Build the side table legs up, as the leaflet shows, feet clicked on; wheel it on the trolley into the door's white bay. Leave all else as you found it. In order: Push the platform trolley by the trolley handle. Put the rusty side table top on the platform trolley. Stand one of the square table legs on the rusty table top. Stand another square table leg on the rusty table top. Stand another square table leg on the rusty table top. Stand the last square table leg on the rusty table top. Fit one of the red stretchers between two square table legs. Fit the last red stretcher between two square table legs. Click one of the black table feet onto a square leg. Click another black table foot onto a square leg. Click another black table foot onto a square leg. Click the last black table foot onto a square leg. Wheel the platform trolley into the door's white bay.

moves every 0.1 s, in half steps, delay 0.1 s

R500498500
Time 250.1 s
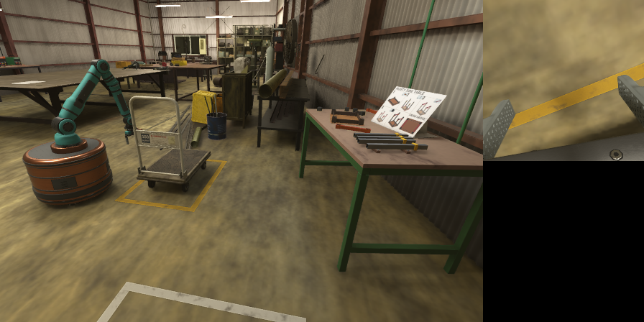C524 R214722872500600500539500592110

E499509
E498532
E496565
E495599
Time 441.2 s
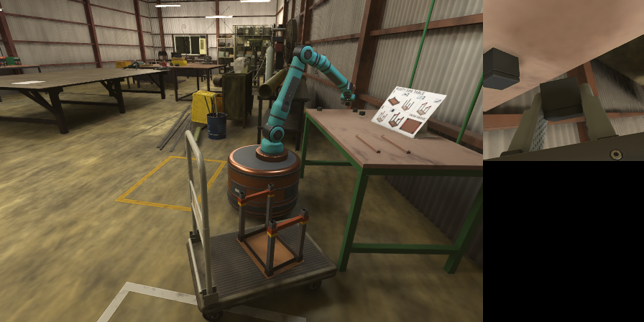C524 R741608822540567562416500554033

R453476381495536506500
R451478376494536505500
R450476374496538504500
R450478373497538503500
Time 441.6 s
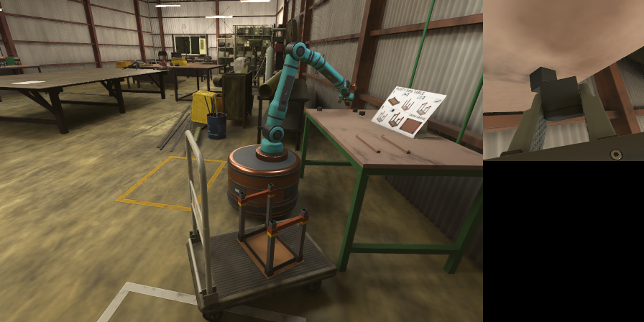C524 R733604801549570551429499570033

R449476374497536503500
R450478373499536504500
R448480373499536504500
R447482373498536503500
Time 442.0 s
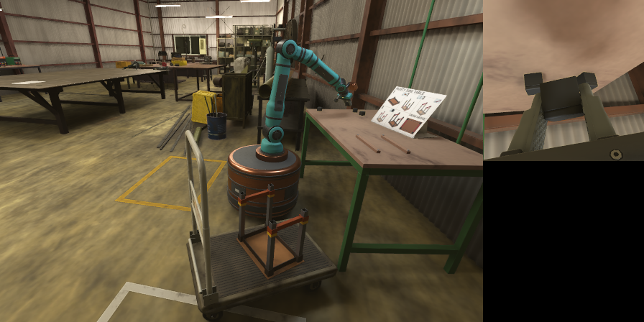C524 R724600778558572538447498585033

R448482371498536504500
R448482371496536503500
R448484373497536501500
R447486372497536501500
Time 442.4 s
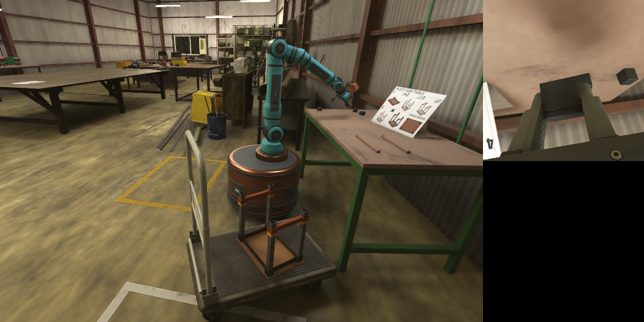C524 R714597752564573523470497595033

R447486371498538499500
R447488369498538500500
R446490370496540499500
R445490370496540500500
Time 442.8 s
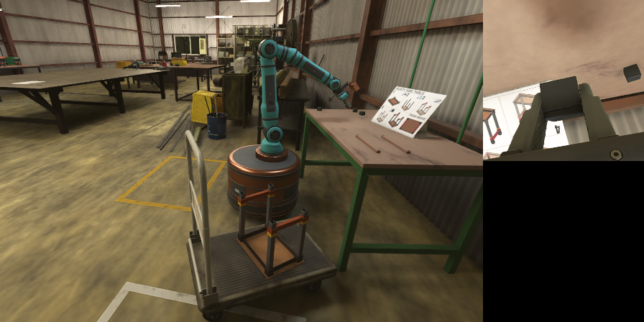C524 R705595732568573509490497599033

R442490369496542500500
R441490369496542500500
R441492371494544501500
R442494369494544501500
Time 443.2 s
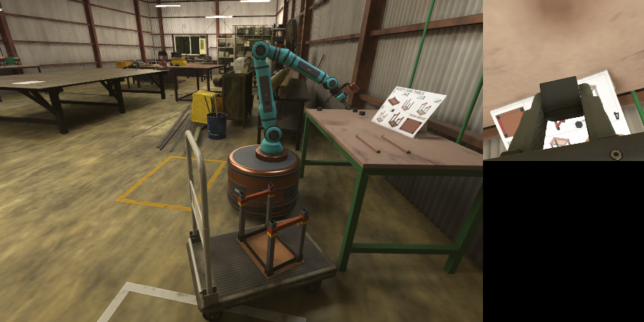C524 R694593706568573489518498598033

R441494370493544504500
R437496371493546504500
R437498374491546505500
R435498376492548506500
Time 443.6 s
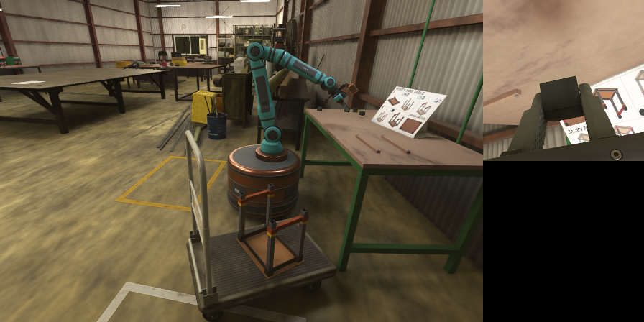C524 R685593685562573471541501591033

R434500379492548507500
R435502383492546505500
R432506386492546506500
R430508389492546507500
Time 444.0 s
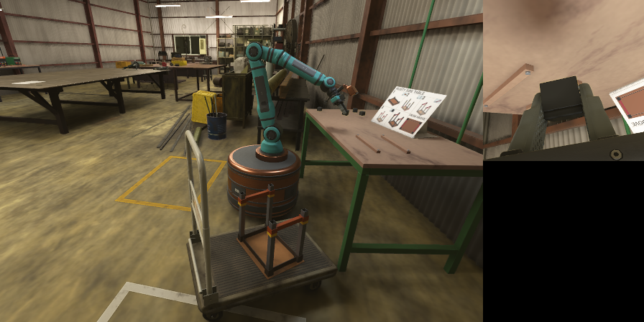C524 R673594663549573452565506576033

R425510391493548507500
R423512393493546508500
R421514396495546506500
R419518396494546506500
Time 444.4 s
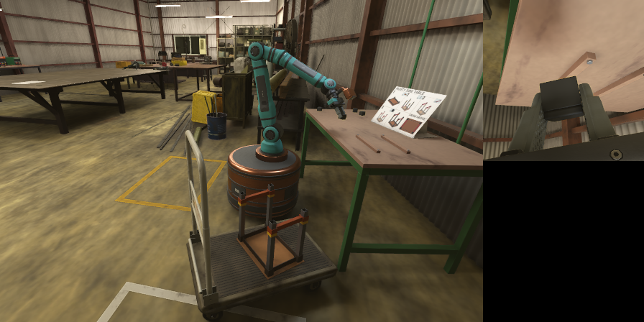C524 R658596641528573438585511551033

R417520398494548506500
R414524399493548506500
R408528402494546504500
R405530404495546505500
